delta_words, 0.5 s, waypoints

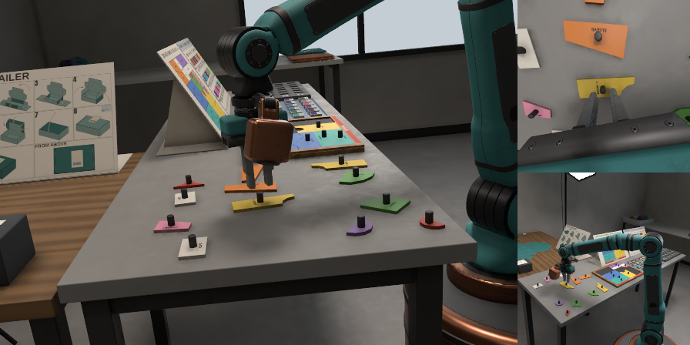R -25 283 872, 0 100 0, 95 0 32, 22. Camera 331, -3 30 96, 100 9 0

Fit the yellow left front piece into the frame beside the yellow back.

R left 2 down 27
